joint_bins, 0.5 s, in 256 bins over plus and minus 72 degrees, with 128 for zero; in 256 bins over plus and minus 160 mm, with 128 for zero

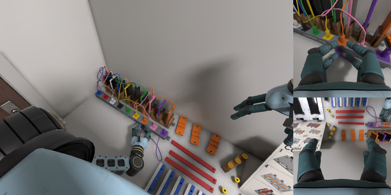R joints 94 36 -80 102 -84 101 157, 453 -110 427, 0 0 -100, 0 100 0, 112, tips 19 -66 131, 19 66 131, -19 66 131, -19 -66 131. L joints -13 27 -45 86 108 65 28, 392 265 57, 85 42 -33, 44 -90 0, 19, tips 19 18 131, 19 -17 131, -19 -18 131, -19 17 131. Torso joints 878. Base. Camera 115 44 773, 52 36 -78, 57 -82 0

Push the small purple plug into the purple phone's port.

128 128 128 128 128 128 128 255 128 128 128 128 128 128 128 128 128 128 128 128 134 118 129 117 130 136 129 44 128 128 128 128 128 128 128 128 128 128 128 128 128 128 128 128
